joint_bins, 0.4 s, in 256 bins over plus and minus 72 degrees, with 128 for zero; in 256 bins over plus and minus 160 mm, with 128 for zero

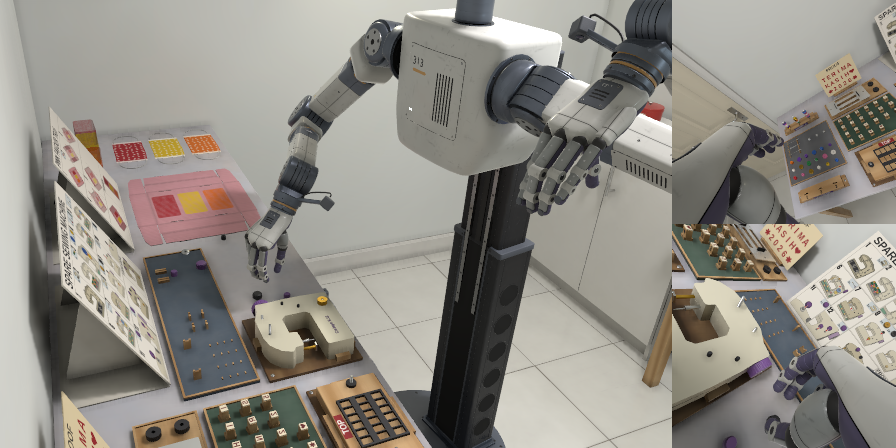R joints 12 46 -52 122 12 -61 45, 412 -150 86, 0 0 -100, 95 33 0, 28, tips 15 25 125, 24 69 125, 6 68 125, -10 40 66, -22 39 60. L joints -49 74 100 122 96 -102 17, 320 472 535, 0 0 -100, -100 0 0, 96, tips 15 12 123, 21 -106 124, 4 -106 125, -13 -107 122, -28 -104 102. Torso joints 837. Base. Camera 939 921 859, -48 -74 -48, -85 53 4

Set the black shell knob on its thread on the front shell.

129 132 128 115 135 144 121 75 128 128 128 128 128 128 128 128 128 128 128 128 128 128 128 128 128 128 128 128 128 128 255 128 128 128 128 128 128 128 128 128 128 128 128 128 128 128 128 128 128 128
